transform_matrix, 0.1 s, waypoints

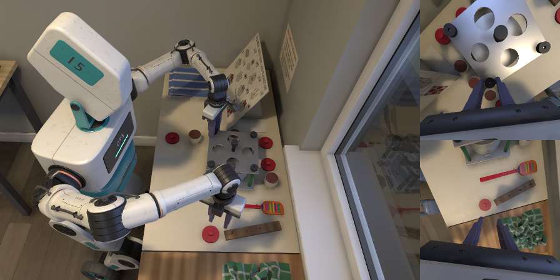R 520 -120 193, 0 0 -100, 98 -17 0, 40. L 405 277 150, 0 0 -100, -28 -96 0, 35. Base. Camera 558 -571 1172, -12 61 -78, 97 25 5
right matrix: 0.175 0.985 0.001 0.520 0.985 -0.175 0.000 -0.120 0.000 0.001 -1.000 0.193; gripper: 0.040
left matrix: 0.960 -0.281 0.002 0.405 -0.281 -0.960 0.002 0.277 0.001 -0.003 -1.000 0.150; gripper: 0.035
base: 0.000 0.000 0.000

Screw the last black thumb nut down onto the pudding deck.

right matrix: 0.167 0.986 0.003 0.520 0.986 -0.167 -0.002 -0.120 -0.001 0.004 -1.000 0.193
left matrix: 0.875 0.484 0.001 0.406 0.484 -0.875 -0.001 0.277 0.000 0.001 -1.000 0.151; gripper: 0.000
